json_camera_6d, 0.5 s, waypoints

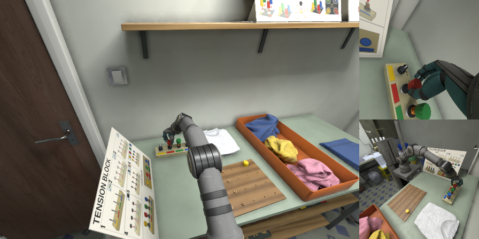R -61 128 873, 2 83 56, -72 -37 58, 29, tips 13 19 105, 20 59 105, 5 60 106. Base. Camera 1482, 0 -83 -56
{"arm": {"position": [-0.061, 0.128, 0.873], "rotation": [-0.689, 0.412, -0.596, -0.725, -0.372, 0.580], "gripper": 0.029, "thumb": [0.013, 0.019, 0.105], "index": [0.020, 0.059, 0.105], "middle": [0.005, 0.060, 0.106]}, "base": [0.000, 0.000, 0.000]}

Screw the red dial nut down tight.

{"arm": {"position": [-0.060, 0.127, 0.873], "rotation": [-0.523, 0.475, -0.708, -0.852, -0.291, 0.435], "gripper": 0.028, "thumb": [0.013, 0.018, 0.105], "index": [0.020, 0.060, 0.105], "middle": [0.006, 0.060, 0.105]}, "base": [0.000, 0.000, 0.000]}
